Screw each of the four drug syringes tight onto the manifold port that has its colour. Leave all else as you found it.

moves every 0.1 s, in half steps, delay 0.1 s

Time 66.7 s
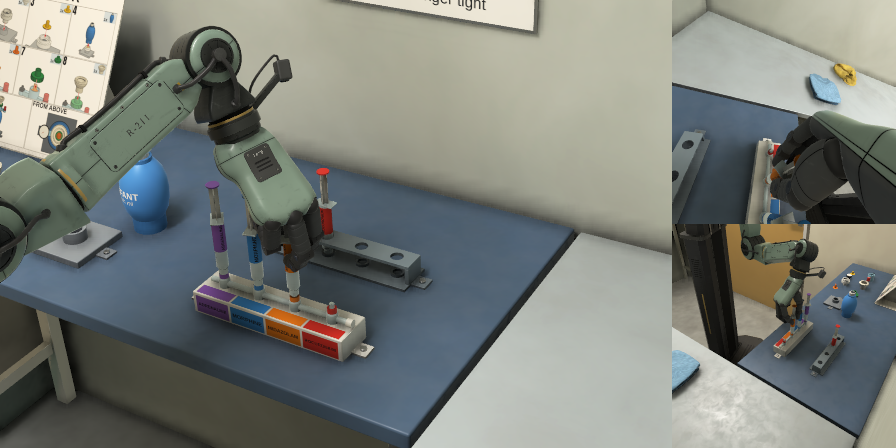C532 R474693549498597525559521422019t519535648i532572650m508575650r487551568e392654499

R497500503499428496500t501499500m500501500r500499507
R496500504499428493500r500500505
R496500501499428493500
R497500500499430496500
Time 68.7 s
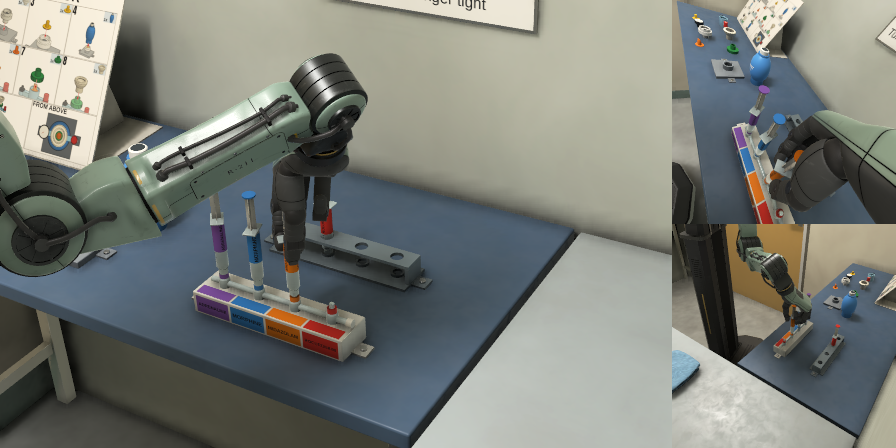C532 R474693549489598481484517597019t520535648i531575650m508573650r487549580e412649499

Rt500503500i500495500m500495500
Rt500503500i500495500m500499500
Rt499504500i500495500m500500499
Rt500501500i500499500m500497499
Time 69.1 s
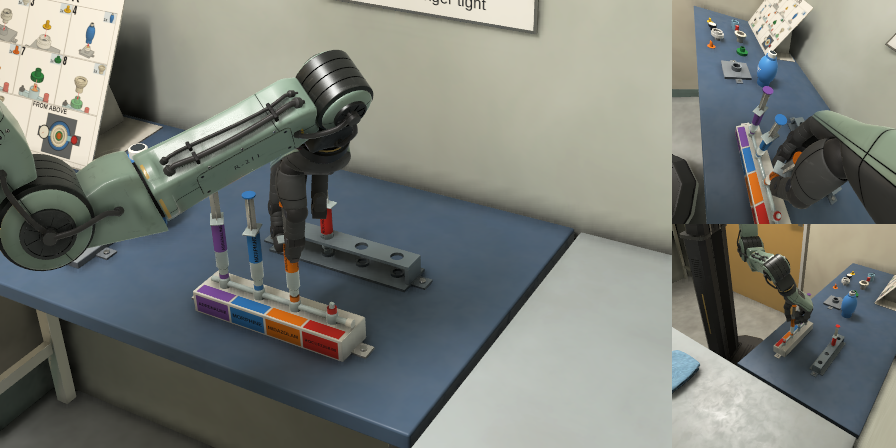C532 R474693550489597480480517596012t520539648i531570650m508569651r487549580e413648500

Rt500506498i499497498m499494498r500500498
R499500499500502500500t501510497i499495497m499491497r500500496
R500500497500518500500t501512496i499493497m499491496
R500500497500540500500t501514496i499494498m500491496r500500496
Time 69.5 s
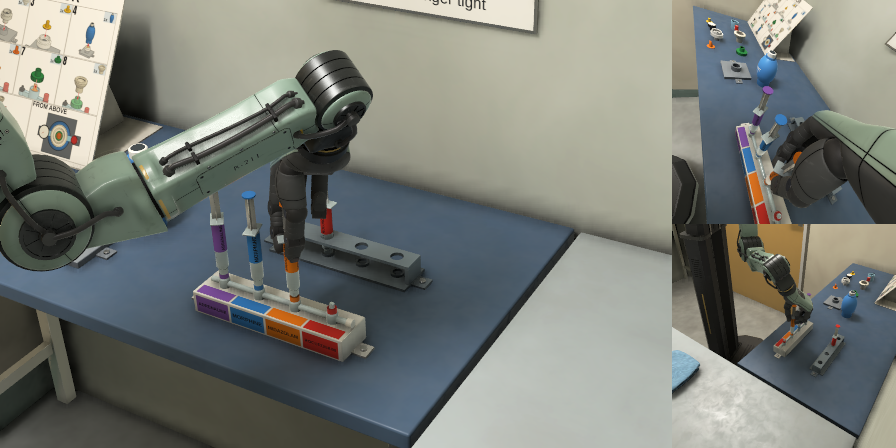C532 R474693550489597480481517597010t520540648i531569649m508569650r487549578e413648500

R500500494500560500500m500491496r500500497
R500500494499576499500r500500497
R499500496499582499500m499490495r500501497
R499500496500582500500i498494498r500501497
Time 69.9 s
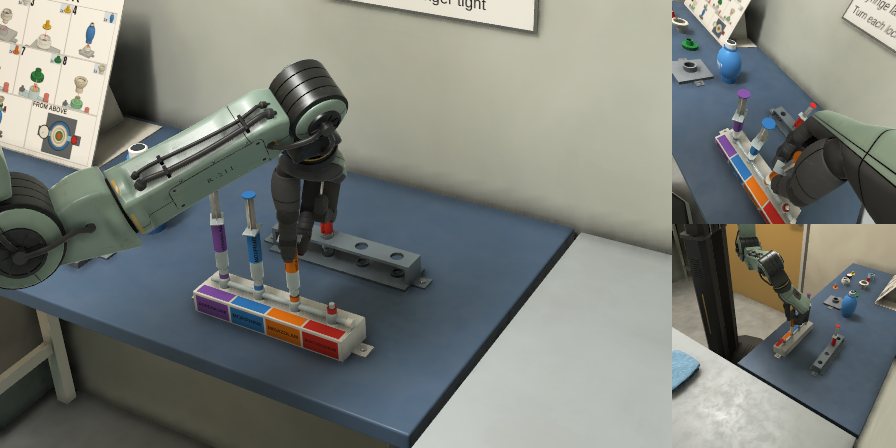C532 R474693549482597487523517596009t520541648i531568649m508570650r487549573e404652496

R499500496499578501500
R497500497499574501500r500501497
R497500497500570500500
R497500497500570500500
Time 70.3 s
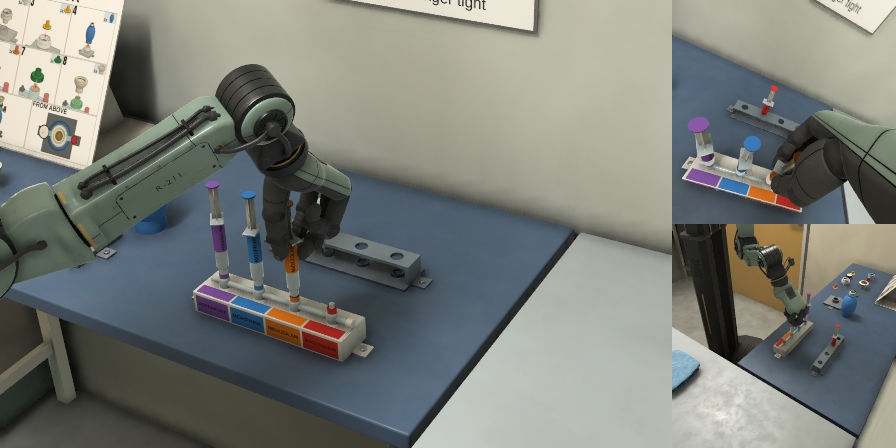C532 R474693549477597499572518567009t520541648i530568649m508569650r487550570e392655492

R496500498499568499500m500490496r500501498
R496500498499566499500
R496500498499566501500
R494500500500568503500
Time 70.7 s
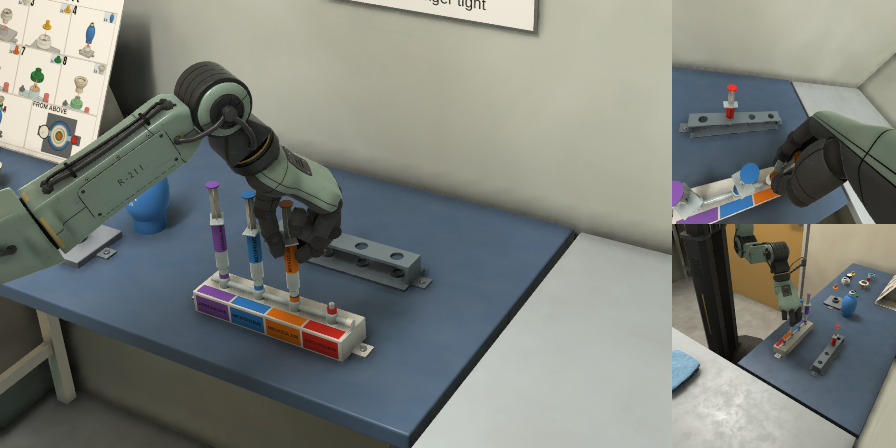C532 R474694549481598510596517522009t520541648i530569649m508569650r487551567e385656490

R496500501500568500500
R496500501500568500500
R496500501501568501500
R496500501501572501500
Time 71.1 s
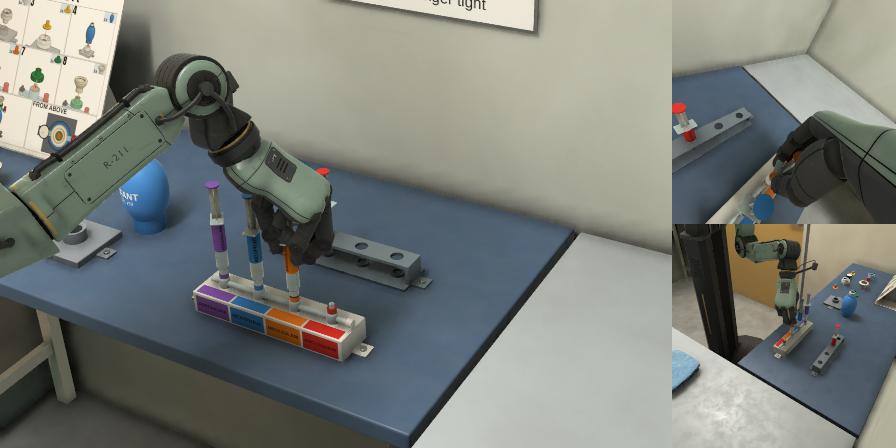C532 R474694549488598519594517471009t520541648i530568649m508569650r487551567e385655491

R497500503499574501500
R496500504499576501500
R497500505501566501500
R498500504501552501500
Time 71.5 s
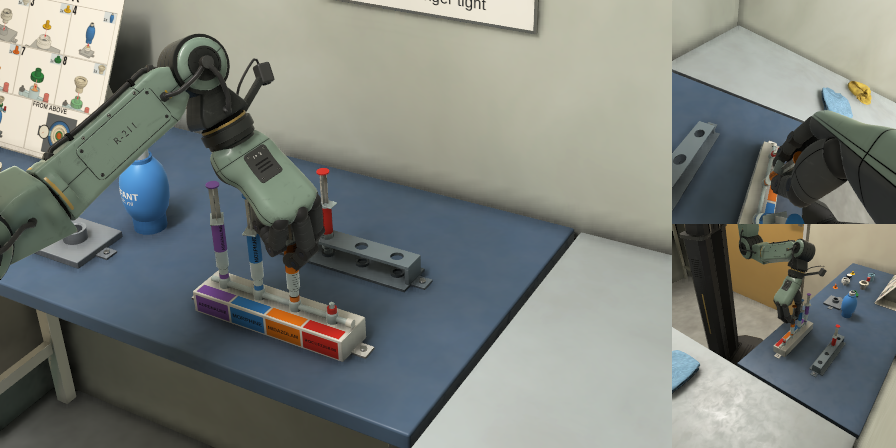C532 R473694549500598522565517425009t520541648i530568649m508569650r487551567e391654498

R500500503501530501500
R500500503500510500500
hold
hold
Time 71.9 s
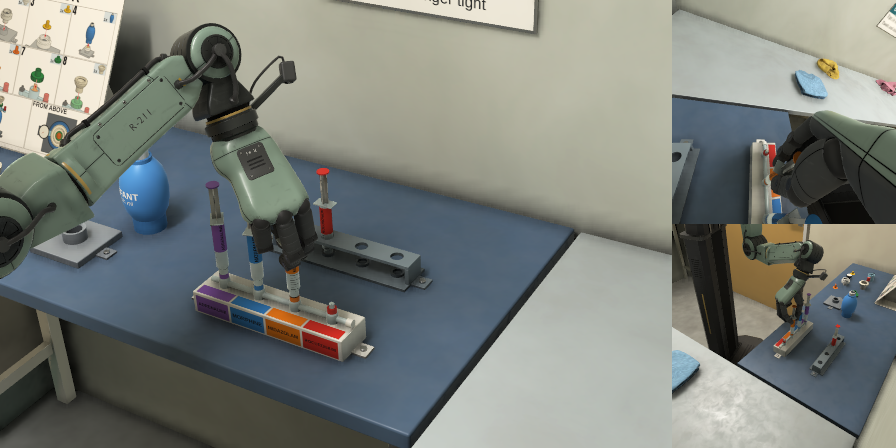C532 R473694549505598521544517412009t520541648i530568649m508569650r487551567e394653502

Rt500508498i500497499m500494498
R500500503501498501500t500501500i500499500m500499500
R501500501t500499500i500501500m500501500
R501500501504496502500
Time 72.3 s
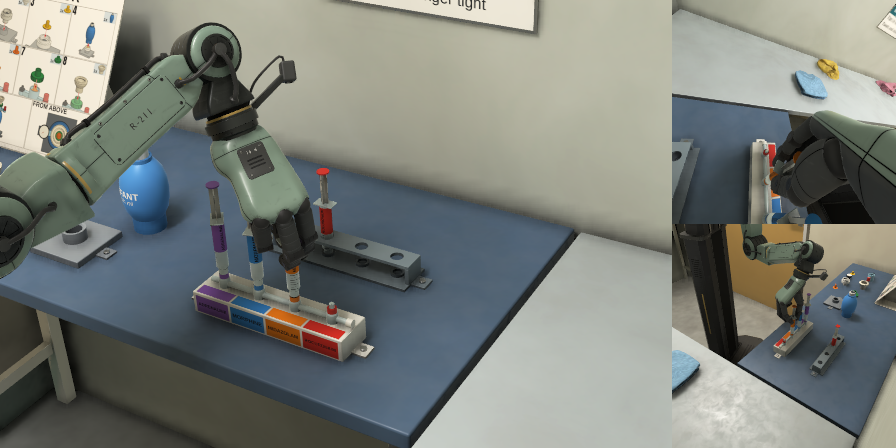C532 R473694549504598521545517412010t520540649i531569650m508569651r487551567e394653502

R503500500506494500500t500499500i499501500m500502500
R501500499504490502500t500499500i500501500
R501502499504480502500t500495500i500505500m500505500
R501502499504466502500t500492500i500511500m500511499r500498505
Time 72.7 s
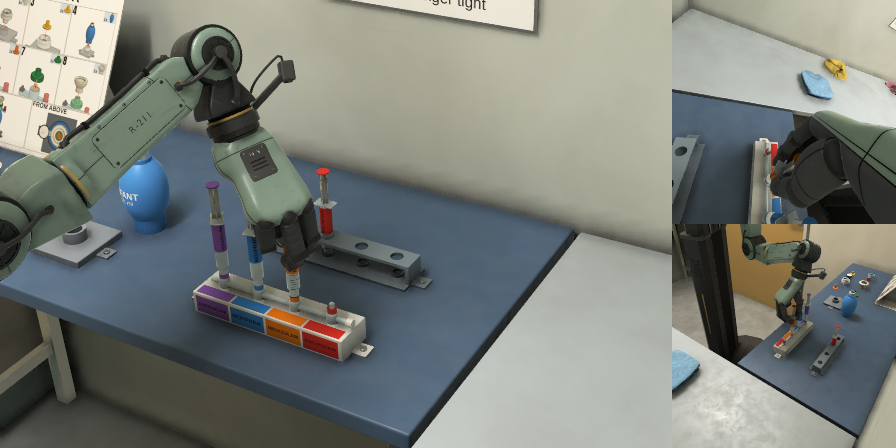C532 R473694549502597525550520416013t519539649i530571650m508571651r487551567e394653501

R501500499501450501500m500512499r500498506
R503498500500434500500t500497500i500506500m500506499r500499506
R499500501499428496500t500499500m500501500r500499507
R497500503499428493500m500498500r500499506
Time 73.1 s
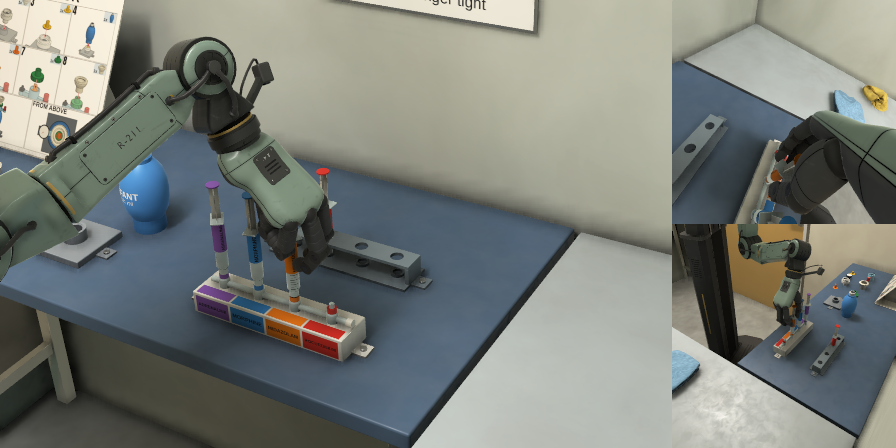C532 R474694549490597523580522444031t519532648i530581650m508582649r487549573e390655496

R496500504497428494500r500499505
R499500501499430496500
R501500499500434497500
R501500499501434499500
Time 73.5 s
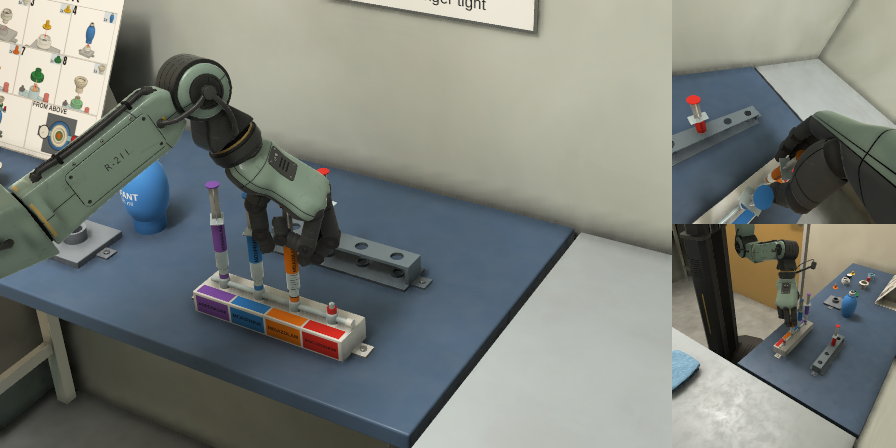C532 R473694549483597515598518494030t519531649i530581650m508581650r487548579e385656490

R501500499501434499500
R501500499500434500500
R503500500500434500500
R503500500500434500500
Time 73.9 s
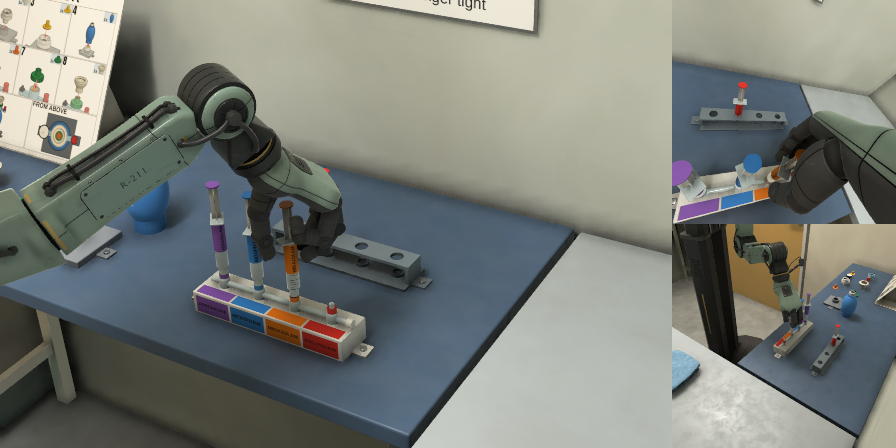C532 R473694549478598505589517543030t519531649i530581650m508581650r487548579e386655490

R503500500500432500500
R501500501500430500500
R501498501500426500500
R501498501501422501500t500501500i500499500m500499500
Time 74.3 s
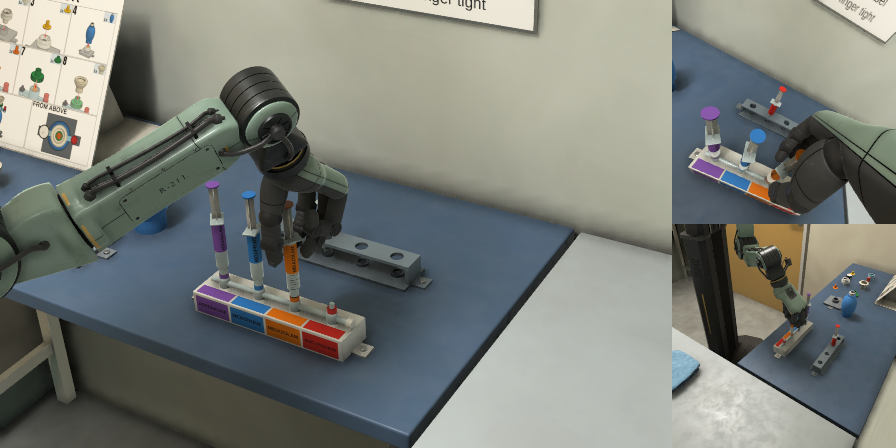C532 R473694549479598493554517582030t519531649i530581650m508581650r487548579e394654492

R503500503501418501500t500504500i500496500m500496500
R501500504499416501500t500505500
R500500506499426501500i500496500m500496500
R500500506500444500500t500504500i500496500m500496500
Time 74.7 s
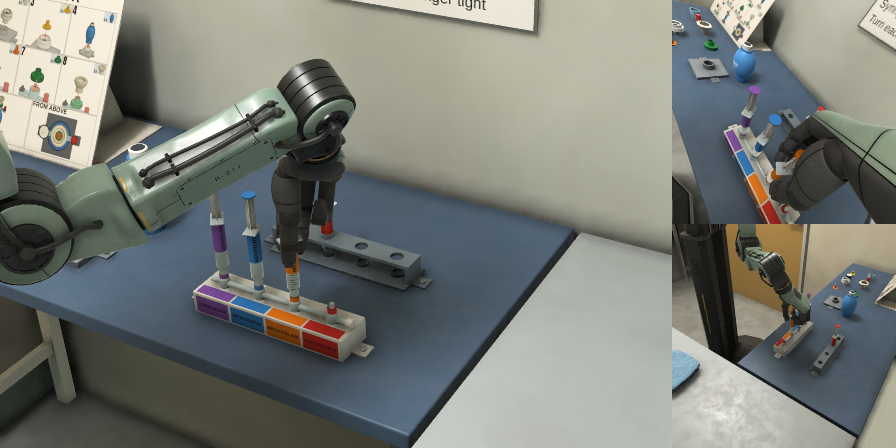C532 R474694549487597482496518598023t519535649i530577650m508577650r487548579e408651497

R498500504500468500500t500504500i500496500m500496500
R499498501500488500500t500504500i500496500m500496500
Rt500504500i500496500m500496500
Rt500504500i500496500m500496500
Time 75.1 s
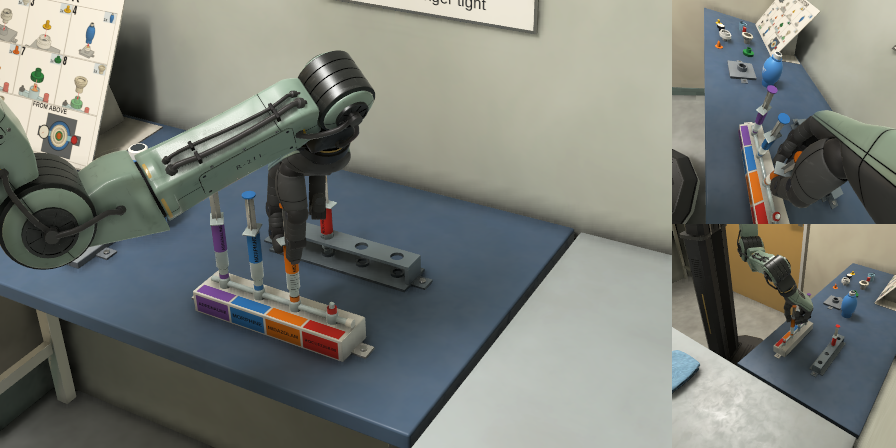C532 R474694550491598480476517595014t520539649i530573650m508572650r487548579e414648500

Rt500504500i500495500m500496500
Rt500501500i500499500m501500500
Rt500506498i500498499m500498499r500500499
Rt501513496i499495498m500495497r500500497
R499502499500510500500t502517494i499493497m499492496r500500496
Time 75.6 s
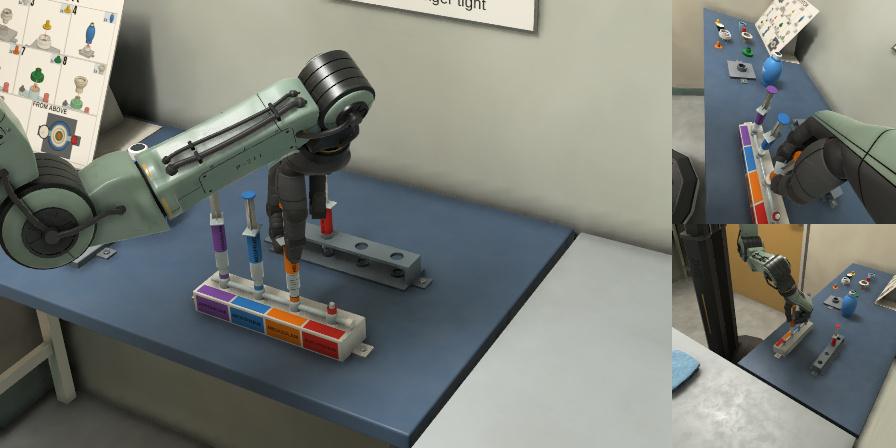C532 R474694550491598480476517595010t520541649i531570650m508571650r487548579e414648500

R499500499500528500500
R500500497500550500500i499493498m499491497r500500497
R500500497500570500500r500500497
R500500497499580501500r500500497
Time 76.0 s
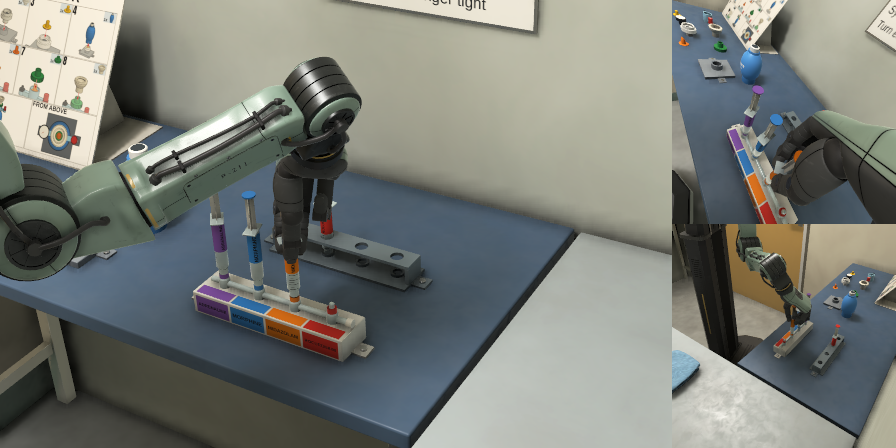C532 R474694549485598484504517598008t520543648i531569650m508570650r487548574e409650498

R500500497499580501500m500492496r500501497
R499502499499578499500r500501497
R499500499499576499500
R497500497500572500500t502516495r500501497
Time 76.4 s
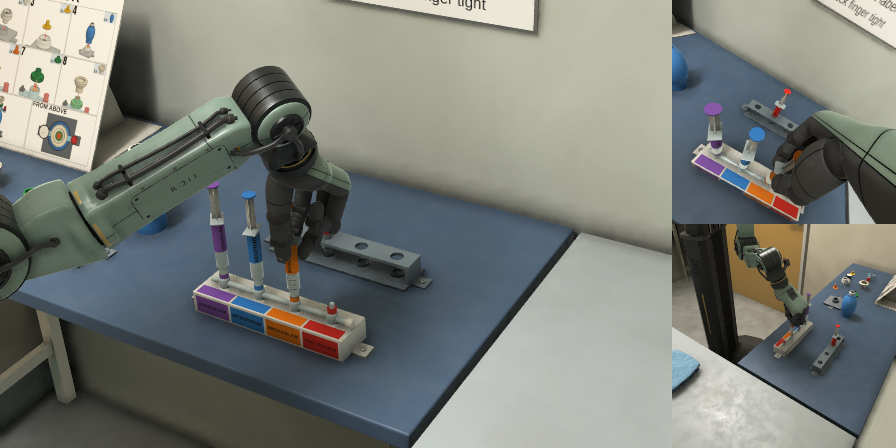C532 R474694549478597495559517579008t519542648i531569650m508570650r487549571e397654493

R497500500500570500500
R497500500500568500500
R497500500499566501500r500502499
R497500500499566501500
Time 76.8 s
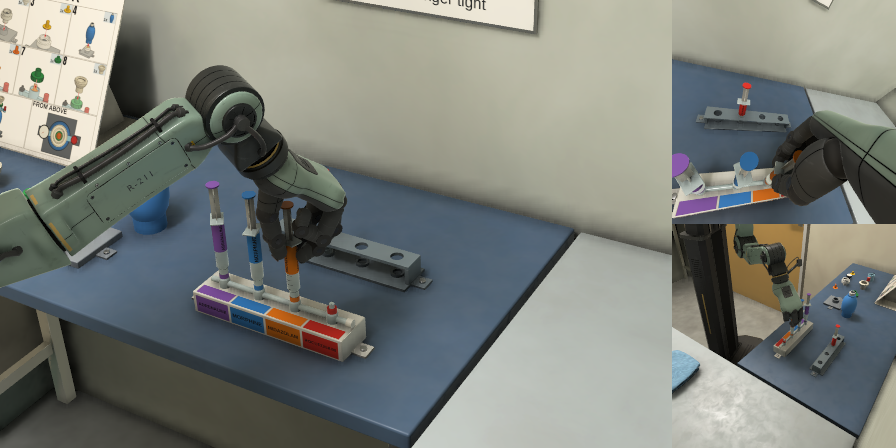C532 R474694549478597507591517538008t519543648i531569650m508570650r487550568e387655490

R497500500499566499500
R497500500499566499500
R499500501499568501500
R499500501500568503500
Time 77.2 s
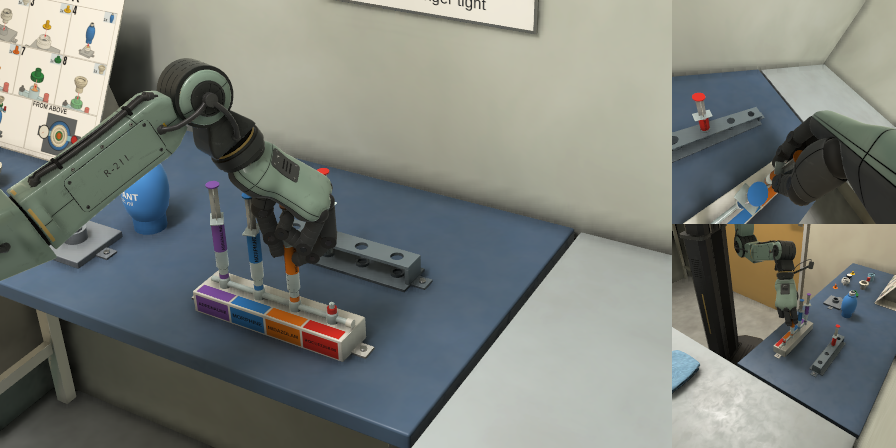C532 R473694549485598516598517488008t519543648i531569650m508570650r487552567e384656490

R499502501499568501500
R497502500499564501500
R497500500499554501500t506515496i498494498m500490496
R500502500500538503500
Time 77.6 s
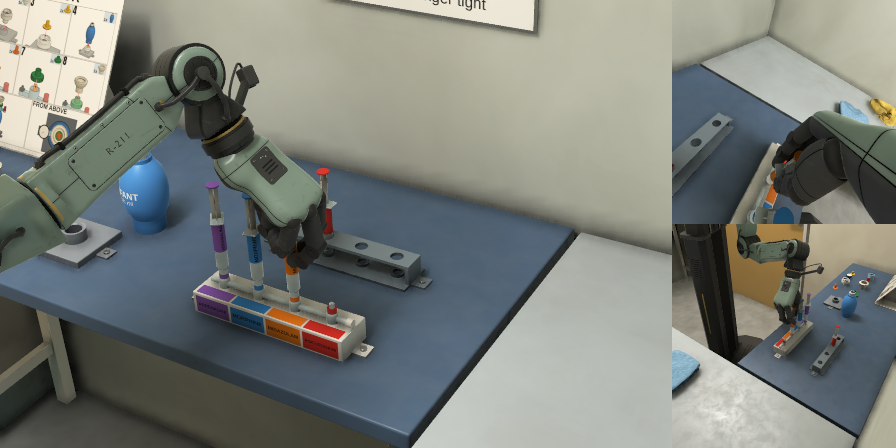C532 R473694549495597522580517443007t516543648i531568650m508571650r487552567e387655494

R500500500501520501500
Rt508516495
hold
hold
R500502500499516501500t509516495m499489495
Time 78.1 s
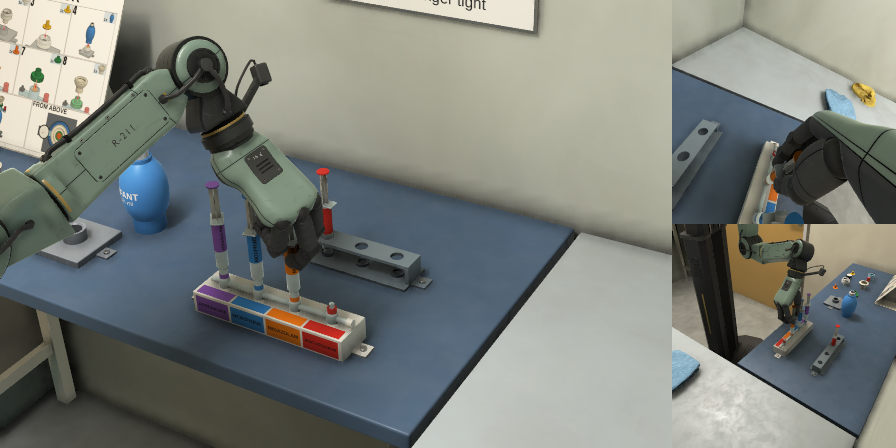C532 R473694549498597522572517433008t516543648i531568650m508571650r487552567e389655496

R499502501499532501500
R499502501501538501500t510516495
R500502500501536501500
R500500500500524503500t513515495
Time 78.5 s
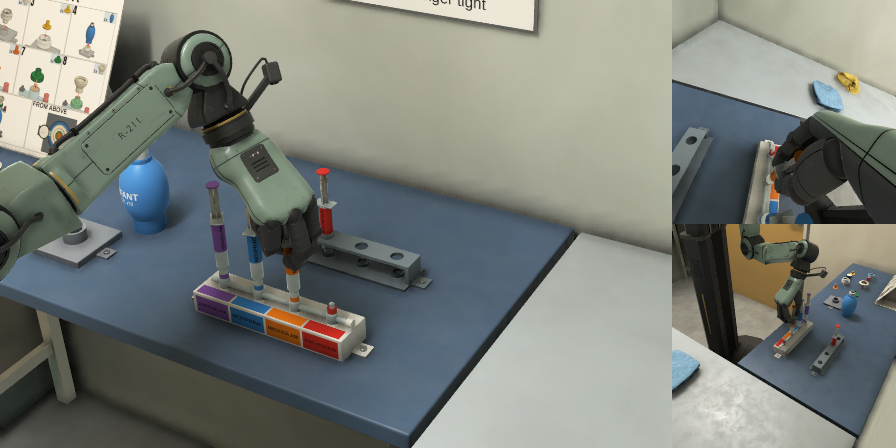C532 R473694549502597522558517421007t514544648i531568650m508572650r487552567e392654499

hold
hold
Rt514514496i498492497m499489495
Rt511511497i498494497m499492496
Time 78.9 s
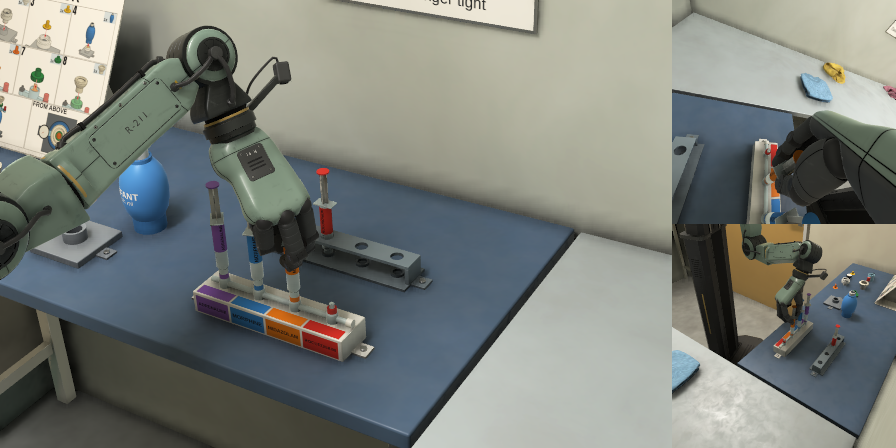C532 R473694549504598522550517415006t514544647i531569650m508570650r487552567e393653501

R503500500501500501500t503504499i499498499m500498499
R503500500501498501500t499500500i500501500m501501500
Rt500499500m501502501
R503500500500498500500i500501500m500502500
R501500501500494500500t501499500m500502500
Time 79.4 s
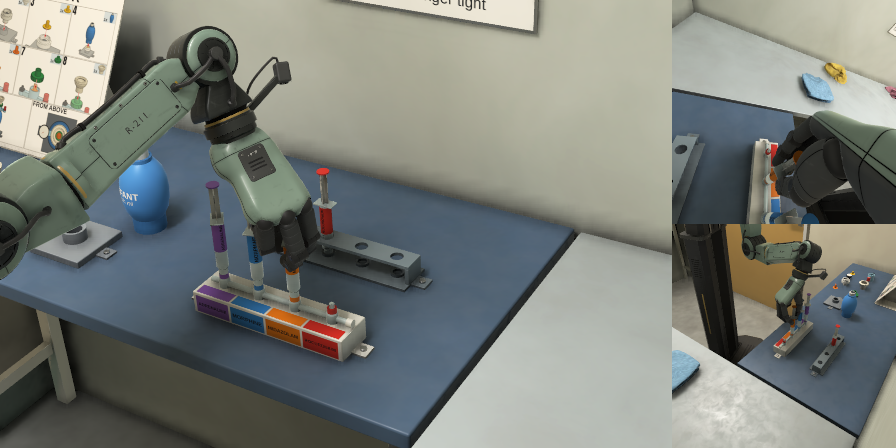C532 R473694549503597522551517416010t513542648i532570650m508571650r487552567e393653501

R501500501500490500500t502498500i500503500m500504500
R503500500501484501500t504493500i500509500m500507500r500498503
R501500499503476503500t506488500i499510500m500508500r500499506
R503500497504458502500t507488501r500499506
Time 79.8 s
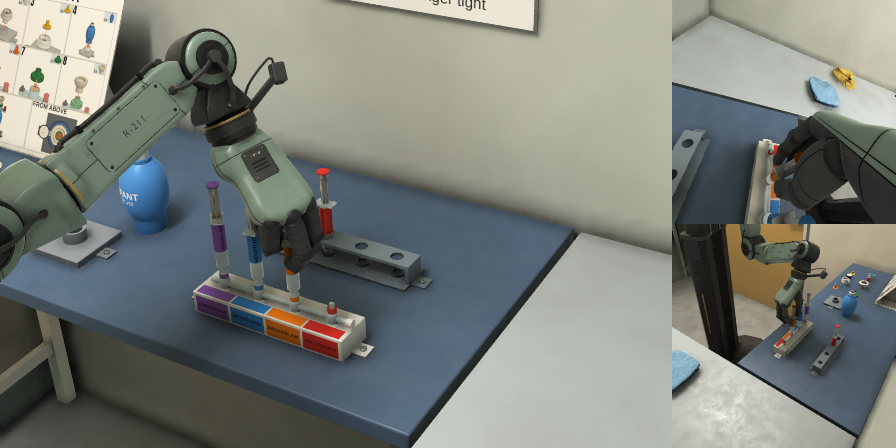C532 R473694549500597523559518421020t515538648i532576650m508576650r487551569e392654500

R504498499504440502500t504494501r500499507
R501498499500430500500t501500501r500499506
R501498501499428496500t499500500i500502500m500503500r500498505
R501492501499428496500t499498500i500504500m500504500
